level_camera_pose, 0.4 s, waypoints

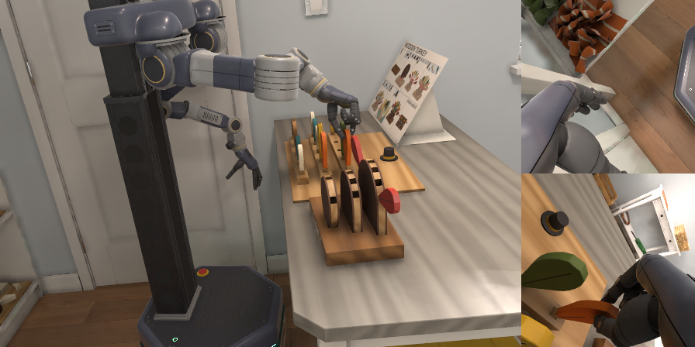R 192 417 1179, 6 91 -40, 100 -4 5, 1, tips 15 33 124, 17 55 126, 7 44 72, -10 40 64, -21 39 57. L -154 748 1670, -42 91 6, -90 -42 12, 96, tips 15 12 123, 21 -106 124, 4 -106 125, -13 -107 122, -28 -104 102. Base. Camera 1310, -4 40 92, 99 11 0
R548604545506591460600496505001t500500500i500500500m500500500r500500500l500500500 L461687668458591506410458512096t500500500i500500500m500500500r500500500l500500500 B500500500

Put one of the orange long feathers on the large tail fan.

R548594543506591460600495505000t502513496i502487495m500500495r500500496l500500497 L462687668459591506410458512096
